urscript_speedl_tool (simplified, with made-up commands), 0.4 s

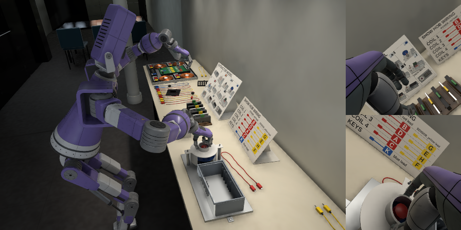R 110 765 1014, 1 100 1, 98 -1 20, 33, tips 15 14 124, 15 79 125, 7 45 63, -10 43 56. L 38 515 1518, -1 100 0, -100 -1 -4, 38, tips 15 -20 124, 24 -74 125, 6 -73 125, -10 -40 66. Base. Camera 883, -3 49 87, 100 6 0

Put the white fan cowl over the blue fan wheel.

right: speedl(in_tool([-0.002, 0.001, 0.008, 0.00, 0.00, 0.00]), a=5)
right: rq_move(157)
right: set_thumb([-0.003, -0.055, 0.008])
right: set_index([-0.002, 0.049, 0.005])
right: set_middle([0.000, 0.000, 0.000])
right: set_ring([0.000, 0.000, 0.000])
left: speedl(in_tool([0.000, 0.000, 0.000, 0.00, 0.00, 0.00]), a=5)
left: rq_move(154)
left: set_thumb([0.000, 0.000, 0.000])
left: set_index([0.000, 0.000, 0.000])
left: set_middle([0.000, 0.000, 0.000])
left: set_ring([0.000, 0.000, 0.000])
set_base([0.000, 0.000, 0.000])
